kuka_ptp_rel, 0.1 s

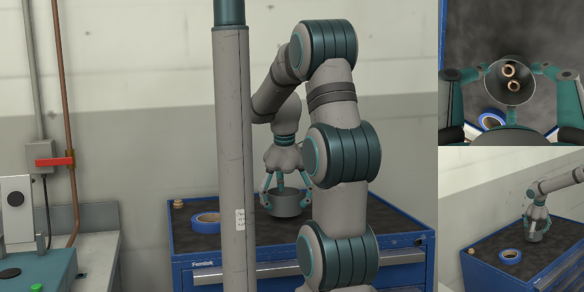R joints -4 -4 15 105 -5 51 -169, 549 -50 59, 24 -5 -97, -97 8 -24, 93, tips 0 -57 178, 48 28 179, -48 29 179. Camera -714 292 468, 98 -12 -19, -13 -99 -4

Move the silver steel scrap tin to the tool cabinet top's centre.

PTP_REL {A1 0.03, A2 0.35, A3 0.31, A4 -0.02, A5 -0.04, A6 -0.64, A7 0.03}
GRIP(78.3)
